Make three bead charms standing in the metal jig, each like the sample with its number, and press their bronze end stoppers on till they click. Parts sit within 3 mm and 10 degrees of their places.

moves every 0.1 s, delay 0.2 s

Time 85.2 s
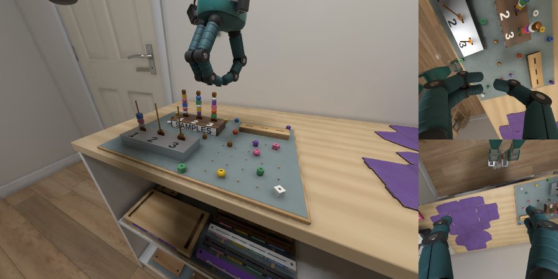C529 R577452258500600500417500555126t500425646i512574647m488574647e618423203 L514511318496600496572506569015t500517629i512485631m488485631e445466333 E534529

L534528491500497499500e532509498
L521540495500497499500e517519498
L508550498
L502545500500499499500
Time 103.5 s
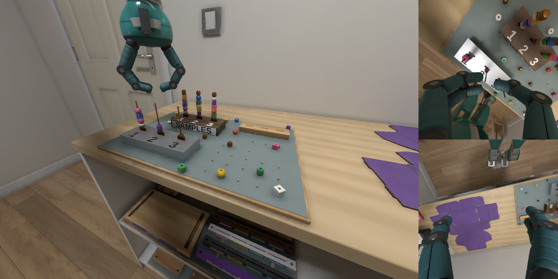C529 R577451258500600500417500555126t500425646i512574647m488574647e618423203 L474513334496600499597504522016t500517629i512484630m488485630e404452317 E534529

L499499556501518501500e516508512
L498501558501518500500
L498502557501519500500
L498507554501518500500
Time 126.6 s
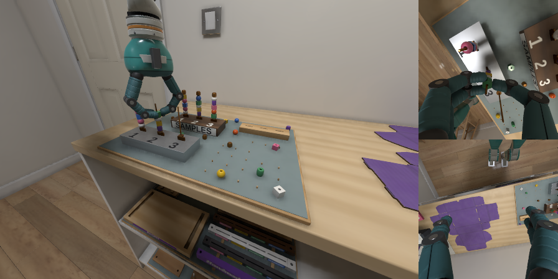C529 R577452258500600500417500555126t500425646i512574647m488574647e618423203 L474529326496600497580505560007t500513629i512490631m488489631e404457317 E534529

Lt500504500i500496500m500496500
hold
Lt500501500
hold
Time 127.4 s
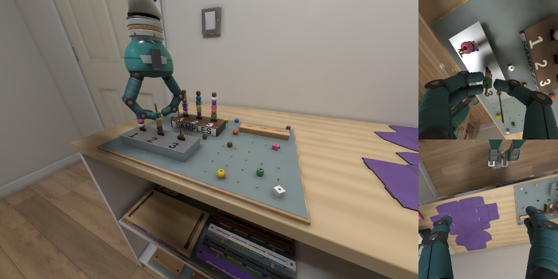C529 R577452258500600500417500555126t500425646i512574647m488574647e618423203 L474529326496600497580505560015t500517629i512485631m488485631e404457317 E534529

hold
L500487500500499500500
L502475502500498500500e500488499
L510470507500496500500
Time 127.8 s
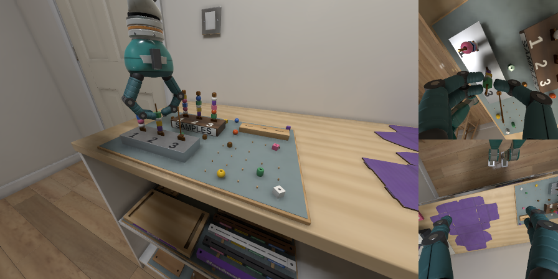C529 R577452258500600500417500555126t500425646i512574647m488574647e618423203 L474527326496600497580505560015t500517629i512485631m488485631e403456317 E534529

L520473513499493500500
L531483521499492500500
L539492528500491500500
L544498530500491500500
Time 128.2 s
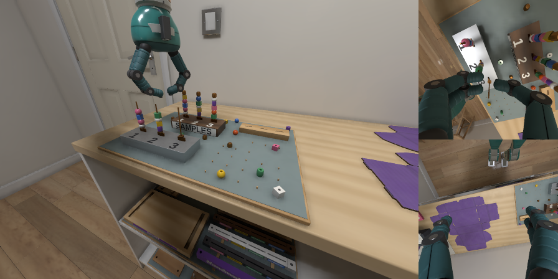C529 R577452258500600500417500555126t500425646i512574647m488574647e618423203 L482516333497600496574505567015t500517629i512485631m488485631e411457322 E534529

L546501531500490500500
L545502531500490500500
L545502532500491500500
L545503532501491500500
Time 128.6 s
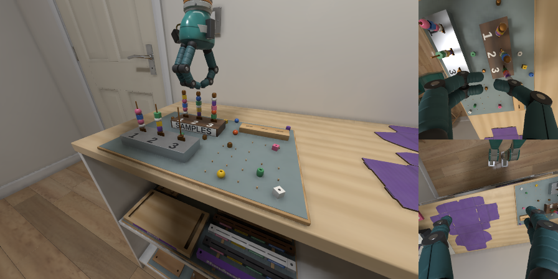C529 R577452258500600500417500555126t500425646i512574647m488574647e618423202 L502516346497600495563506577015t500517629i512485631m488485631e432464330 E534529

L544504531501490500500
L539511527501491500500
L532520522501492500500
L521532516501492500500
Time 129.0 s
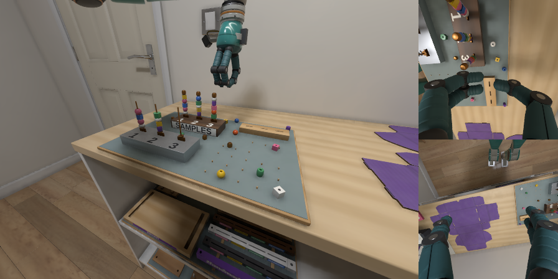C529 R577452258500600500417500555126t500425646i512574647m488574647e618423202 L521518360497600494551506586015t500517629i512485631m488485631e455467333 E534529

L512541510501493500500
L504540505501496500500
L501532501
L500517500
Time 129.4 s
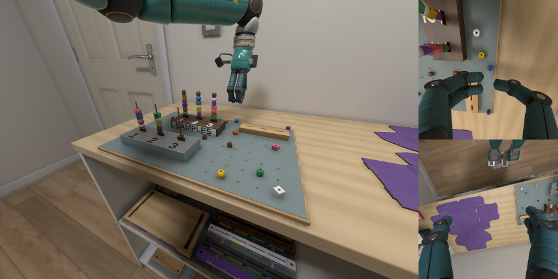C529 R577452258500600500417500555126t500425646i512574647m488574647e618423202 L527533365497600494543507590015t500517629i512485631m488485631e464475331 E534529

L500505500
hold
hold
L500508500
L500515500
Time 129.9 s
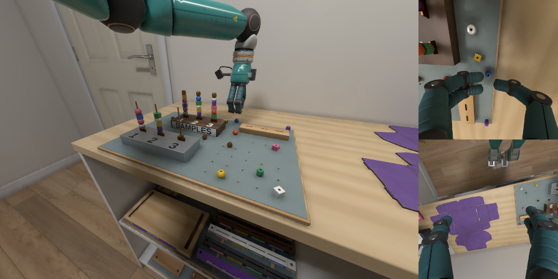C529 R577452258500600500417500555126t500425646i512574647m488574647e618423202 L527538365497600495543506590015t500517629i512485631m488485631e464477331 E534529

L500520500
L500519500
L500514500
L500508500
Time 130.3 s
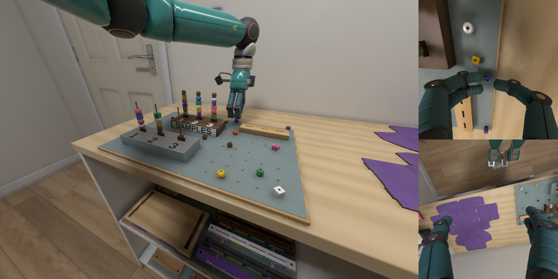C529 R577452258500600500417500555126t500425646i512574647m488574647e618423202 L527544365497600495543506590015t500517629i512485631m488485631e465480330 E534529

hold
Lt500500501
Lt500496501i500504500m500504500
Li500505500m500505500
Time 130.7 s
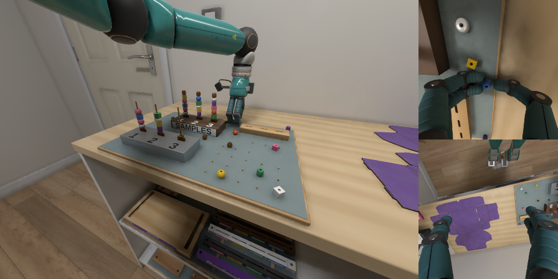C529 R577452258500600500417500555126t500425646i512574647m488574647e618423202 L527547365497600495543505590015t500516629i512485631m488485631e465481330 E534529

L500502499t500496501i500505500m500505500
Lt500496501i500505500m500505500
Lt500501500i500505500m500500499
Li500506500m500499500
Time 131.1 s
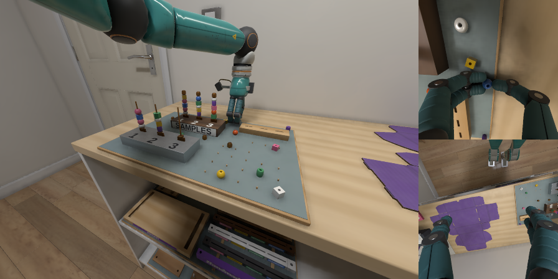C529 R577452258500600500417500555126t500425646i512574647m488574647e618423202 L527547365498600495543505590008t500514630i512490631m488489631e465481330 E534529

Lt500499499i500501499m500502499
hold
hold
L500502499500500500500
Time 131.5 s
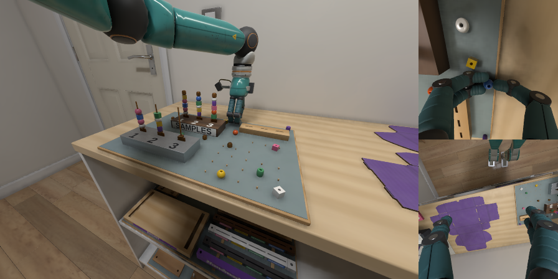C529 R577452258500600500417500555126t500425646i512574647m488574647e618423203 L527547365498600495543505590007t500515629i512492631m488490631e465481330 E534529

Li500501499
hold
hold
L500498499
